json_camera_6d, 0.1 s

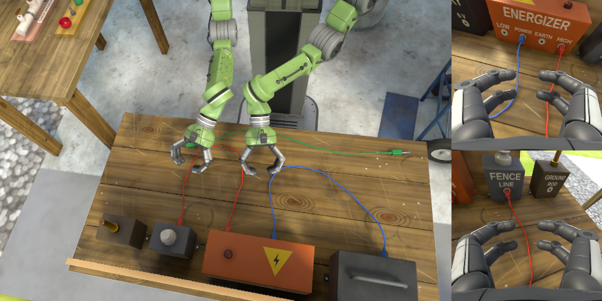R -126 56 1037, -41 88 24, -89 -44 10, 32, tips 18 -24 131, 18 23 131, -18 24 131, -18 -24 131. L 112 73 994, 7 98 17, -100 6 2, 32, tips 18 24 130, 18 -24 131, -18 -24 131, -18 24 131. Base. Camera 1041, -12 -43 -90
{"right": {"position": [-0.126, 0.056, 1.037], "rotation": [-0.191, 0.172, -0.966, -0.893, -0.439, 0.098], "gripper": 0.032, "thumb": [0.018, -0.024, 0.131], "index": [0.018, 0.023, 0.131], "middle": [-0.018, 0.024, 0.131], "ring": [-0.018, -0.024, 0.131]}, "left": {"position": [0.112, 0.073, 0.994], "rotation": [-0.012, 0.175, -0.984, -0.998, 0.064, 0.023], "gripper": 0.032, "thumb": [0.018, 0.024, 0.130], "index": [0.018, -0.024, 0.131], "middle": [-0.018, -0.024, 0.131], "ring": [-0.018, 0.024, 0.131]}, "base": [0.000, 0.000, 0.000]}

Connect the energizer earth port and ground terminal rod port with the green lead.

{"right": {"position": [-0.127, 0.042, 1.045], "rotation": [-0.302, 0.144, -0.942, -0.810, -0.560, 0.174], "gripper": 0.032, "thumb": [0.018, -0.024, 0.131], "index": [0.018, 0.023, 0.131], "middle": [-0.018, 0.024, 0.131], "ring": [-0.018, -0.023, 0.131]}, "left": {"position": [0.164, 0.060, 0.994], "rotation": [0.073, 0.167, -0.983, -0.980, 0.197, -0.040], "gripper": 0.032, "thumb": [0.018, 0.024, 0.131], "index": [0.018, -0.024, 0.131], "middle": [-0.018, -0.024, 0.131], "ring": [-0.018, 0.024, 0.131]}, "base": [0.000, 0.000, 0.000]}
